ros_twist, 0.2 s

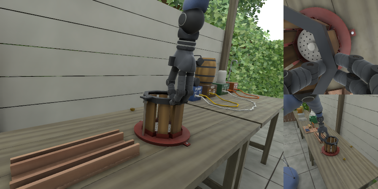R 442 -601 175, 10 -14 -98, -55 82 -18, 9, tips 0 -17 176, 15 14 177, -15 14 177. Base. Camera 409 -43 297, 27 -94 -20, -96 -29 6

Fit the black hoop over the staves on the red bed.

twist: {linear: {x: 0.004, y: 0.000, z: -0.027}, angular: {x: 0.00, y: 0.00, z: 0.00}}
gripper: {position: 0.000}
thumb: {thumb_x: 0.000, thumb_y: 0.000, thumb_z: 0.000}
index: {index_x: 0.000, index_y: 0.000, index_z: 0.000}
middle: {middle_x: 0.000, middle_y: 0.000, middle_z: 0.000}
cmd_vel: {linear: {x: 0.000, y: 0.000}, angular: {z: 0.00}}
